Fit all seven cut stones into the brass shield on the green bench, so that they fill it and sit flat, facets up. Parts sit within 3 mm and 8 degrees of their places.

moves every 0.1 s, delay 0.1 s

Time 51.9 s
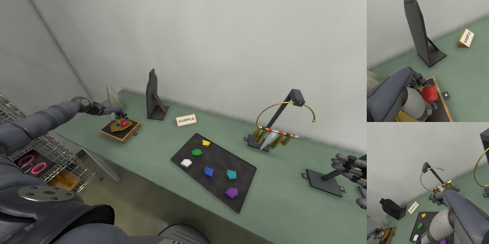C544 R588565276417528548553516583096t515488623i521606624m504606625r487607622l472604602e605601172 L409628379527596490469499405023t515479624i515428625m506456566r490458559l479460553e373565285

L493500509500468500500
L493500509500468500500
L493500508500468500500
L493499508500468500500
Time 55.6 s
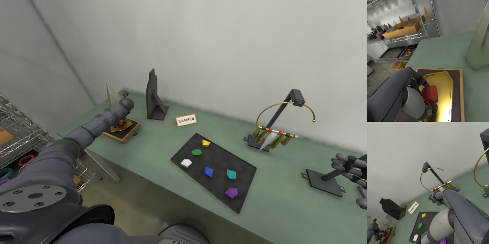C544 R588565276417528548553516583096t515488623i521606624m504606625r487607622l472604602e605601172 L397639388494596527598501519024t515481624i515427626m506456566r490458559l479460553e397591304

hold
Lt500501500i500497500m500500502r500500502l500500502
Lm500500505l501502503
Li500499500m500500506
Lm500500505r500500502l501501503
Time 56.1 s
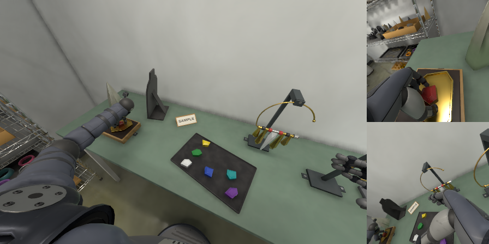C544 R588565276417528548553516583096t515488623i521606624m504606625r487607622l472604602e605601172 L397639388494596527598501519028t515483624i515423626m506456570r490458561l479461556e397591304

Lm500500503l500500502
Lr500500502
Lm500500501r500500502l500500501
Lr500500502l500500502
L500497500
L500492500r500501501l500499501
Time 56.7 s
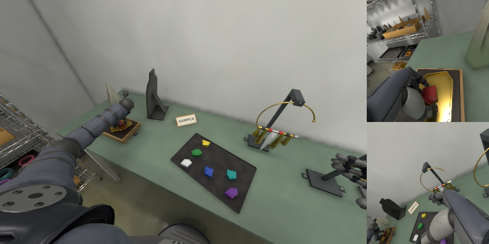C544 R588565276417528548553516583096t515488623i521606624m504606625r487607622l472604602e605601172 L397639388494596527598501519028t515483624i515423626m506457574r490459564l479462559e397591304

L500483500r500501501
L501477500
L505479499500502500500
L512484497501504500500r500500501e495493500
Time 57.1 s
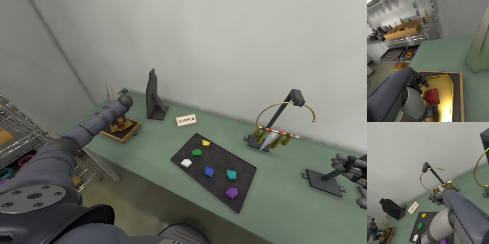C544 R588565276417528548553516583096t515488623i521606624m504606625r487607622l472604602e605601172 L397633388494596527598501519028t515483624i515423626m506457574r490459565l478461560e396589305

L525490494501508500500
L536494491501511500500
L546497488502514500500
L551499486503516500500
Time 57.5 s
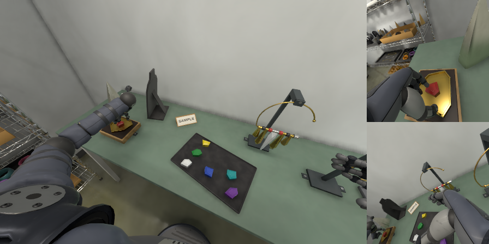C544 R588565276417528548553516583096t515488623i521606624m504606625r487607622l472604602e605601172 L407628386497596529600501508028t515483624i515423626m506457574r490460566l478461560e394588304

L553500484502517499500
L553501483502518499500e505506500
L553500483502518499500e506505501
L552500482502517499500e509507503
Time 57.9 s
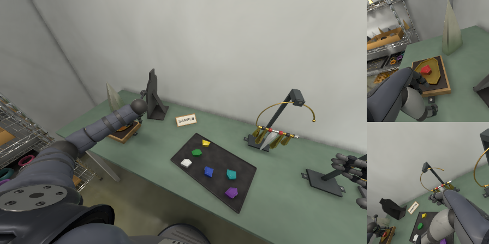C544 R588565276417528548553516583096t515488623i521606624m504606625r487607622l472604602e605601172 L430627380505594532599501483028t515483624i515423626m506457574r490460566l478461560e396592303

L552500480502517499500e511510503
L552500480502517499500e512510504
L552500479502518498500
L551500478502518498500
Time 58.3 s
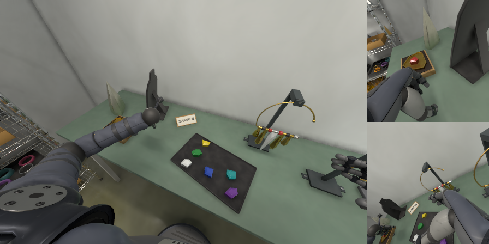C544 R588566276417528548553516583096t515488623i521606624m504606625r487607622l472604602e605601172 L453627371514593533591501459028t515483624i515423626m506457574r490460566l478461560e401595305

L550501477502517498500
L550500476502517498500e518510505
L550500475502517498500e519509506
L550500474502517498500e521509506
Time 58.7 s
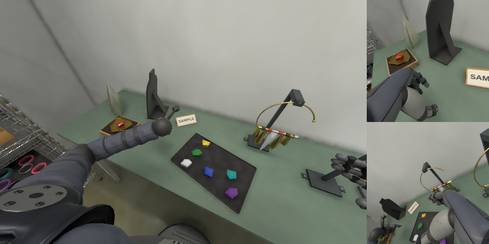C544 R588566276417528548553516583096t515488623i521606624m504606625r487607622l472604602e605601172 L475628362525592531578500437028t515483624i515423626m506457574r490460566l478461560e408600307

L550501473501518498500
L549500472501518498500
L549500471501517498500
L548500470501517498500e526508505
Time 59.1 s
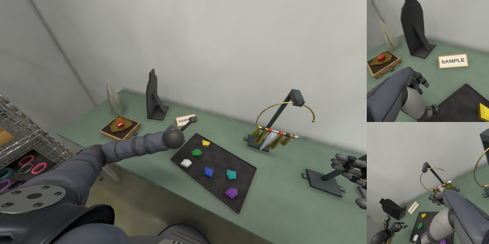C544 R588566276417528548553516583096t515488623i521606624m504606625r487607622l472604602e605601172 L497628350534590525559500419028t515483624i515423626m506457574r490460566l478461560e418605309

L548500469501518497500e526506505
L548500469501518497500e527507503
L548500468501517497500e530508501
L548501467501517497500e531507500
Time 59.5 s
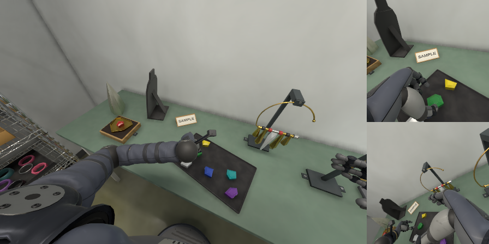C544 R588566276417528548553516583096t515488623i521606624m504606625r487607622l472604602e605601172 L518627337543589517536500407028t515483624i515423626m506457574r490460566l478461560e430608311

L547506465500517497500e529507498
L546511465500517497500e528508496
L542518467500516498500e524509493
L536521471500514498500e519509492
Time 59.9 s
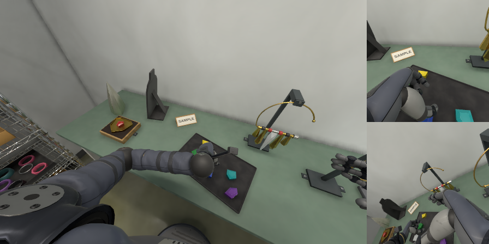C544 R588566276417528548553516583096t515488623i521606624m504606625r487607622l472604602e605601172 L539630322549587506512500401028t515483624i515423626m506457574r490460566l478461560e442612310

L525519479500510498500e512506493
L515514487500506499500
L506507495
hold
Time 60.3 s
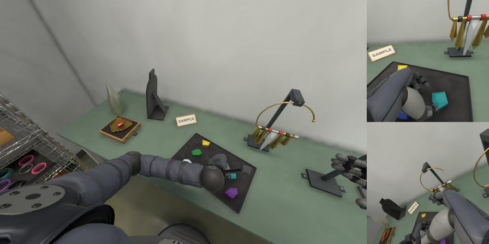C544 R588566276417528548553516583096t515488623i521606624m504606625r487607622l472604602e604601172 L551638313551586499497500400028t515483624i515423626m506457574r490460566l478461560e449614308

hold
L499500500
L500501500t500503500i500498500
L505506500
L511512499t500502500
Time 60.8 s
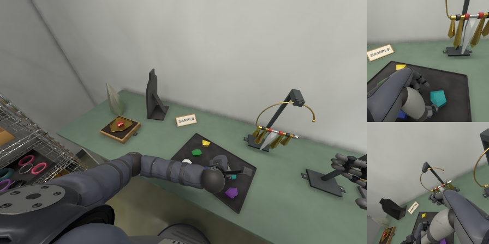C544 R588566276417528548553516583096t515488623i521606624m504606625r487607622l472604602e605601172 L551638312551586498496500400029t515483624i515423626m506457574r490460566l478461560e449615307

L513515499
L511514500
L507514500
L503513500
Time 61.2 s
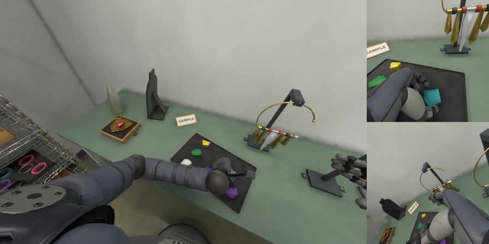C544 R588566276417528548553516583096t515488623i521606624m504606625r487607622l472604602e604601172 L556644312551586498496500400032t515485624i515421626m506457574r490460566l478461560e452616305

L500510500
L500507500e498500500
L499504500e499499502
L500501500
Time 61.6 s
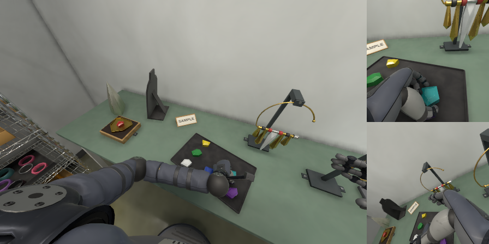C544 R588566276417528548553516583096t515488623i521606624m504606625r487607622l472604602e605601172 L557649312551586498496500400032t515485624i515421626m506457574r490460566l478461560e453617304

hold
hold
Lt500495500i500504500
Li500505500
Lt500495500i500506500
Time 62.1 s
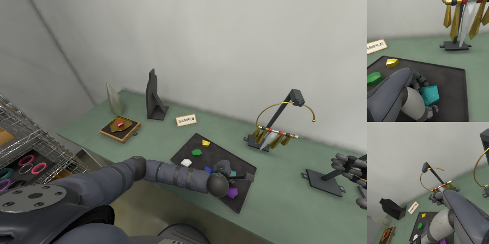C544 R588566276417528548553516583096t515488623i521606624m504606625r487607622l472604602e605601172 L557649312551586498496500400030t515484624i515422626m506457574r490460566l478461560e453617304

Lt500496500i500506500
Lt500496500i500506500
Lt500498500i500504499
Lt500495499i501506498m500500497r500500497l501500498
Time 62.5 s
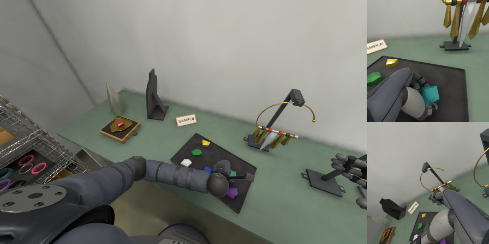C544 R588566276417528548553516583096t515488623i521606624m504606625r487607622l472604602e605601172 L557649312551586498496500400024t515480625i515427626m506457574r490460566l478461560e453617304

Li501506499
Lt501492499i501507499m500500497r500500497l501500497
Lm500500497r500500497
Lm500500497r500500497l500500498
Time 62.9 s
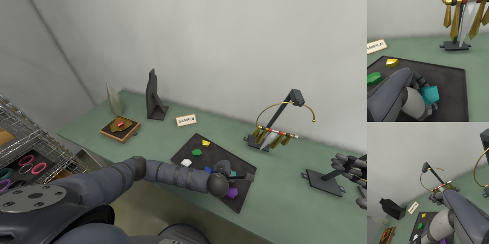C544 R588566276417528548553516583096t515488623i521606624m504606625r487607622l472604602e605601172 L557649312551586498496500400023t515480624i515428625m506456571r490460563l479461557e453617304

hold
Lt500494499m500500497r500499498l500499498
hold
L500497500
L500494500
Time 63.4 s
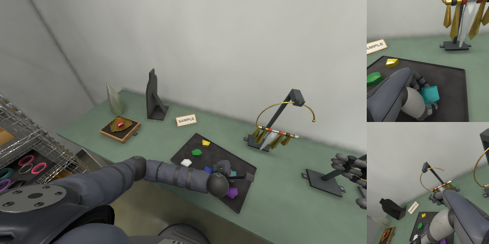C544 R588566276417528548553516583096t515488623i521606624m504606625r487607622l472604602e605601172 L557649312551586498496500400023t515480624i515428625m506456566r490459560l479460554e453617304

L500490500t500493499m500499500r499499499l500500499
L499487500
L500485500
L499483501
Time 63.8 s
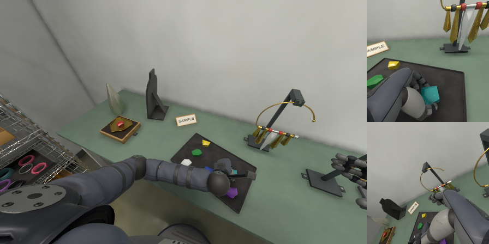C544 R588566276417528548553516583096t515488623i521606624m504606625r487607622l472604602e605601172 L557644312551586498496500400023t515480624i515428625m506456566r490458559l478459553e453617305

L494477503e498492509
L487471506e492489512
L474472512500499500500e480489512
L461476518e465489512
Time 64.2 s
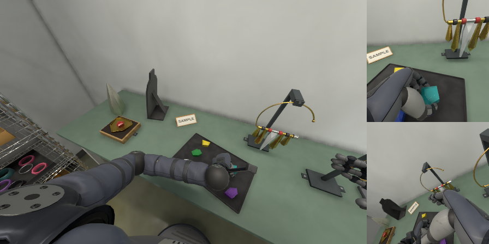C544 R588566276417528548553516583096t515488623i521606624m504606625r487607622l472604602e604601172 L553634314551586498496500400023t515480624i515428625m506456566r490458559l478460553e452614308

L451483522499498500500e451488509
L446489525e443485505
L443495526500498500500e437482500
L443498526e435479495
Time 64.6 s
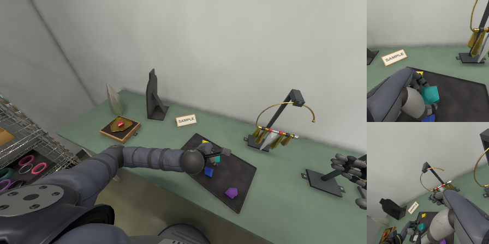C544 R588566276417528548553516583096t515488623i521606624m504606625r487607622l472604602e604601171 L532628323551586499499500400023t515480624i515428625m506456566r490458559l478460553e433608311

L444500525500498500500e436475489
L444501525500498500500e438470485
L443500526500498500500e440465482
L443500526500498500500e445462479
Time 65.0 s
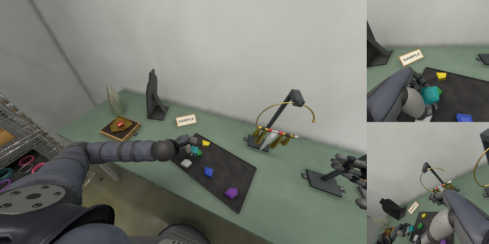C544 R588566276417528548553516583096t515488623i521606624m504606625r487607622l472604602e604601171 L508628334551586501502500400023t515480624i515428625m506456566r490458559l478460553e406598307

L443500526500498500500e450458476
L443500526500498500500
L443500526500498500500
L443500526500498501500
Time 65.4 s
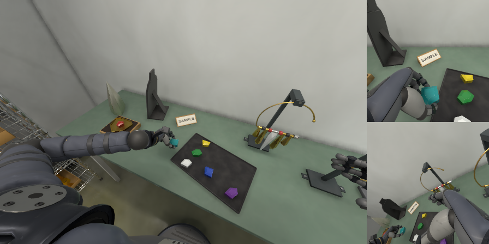C544 R588566276417528548553516583096t515488623i521606624m504606625r487607622l472604602e605601172 L483628345551586502504500400023t515480624i515428625m506456566r490458559l478460553e384580297

L443499527500498501500t501493499
L444500526500498500500
L444500526500498500500
L443500526500498500500
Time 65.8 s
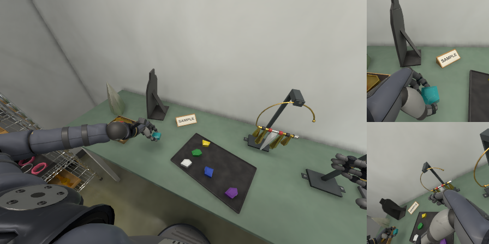C544 R588566276417528548553516583096t515488623i521606624m504606625r487607622l472604602e605601172 L459628356551586503507500400023t515480624i515428625m506456566r490458559l478460553e374564286

L443500526500498500500
L444500526500498500500
L446500525500498500500
L448500524500498500500
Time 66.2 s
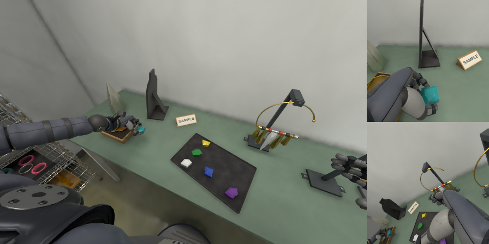C544 R588566276417528548553516583096t515488623i521606624m504606625r487607622l472604602e605601172 L434628367551586505510499401023t515480624i515428625m506456566r490458559l478460553e370555280

L448500523
L449499523500498501500
L448500524
L446502525500499500500
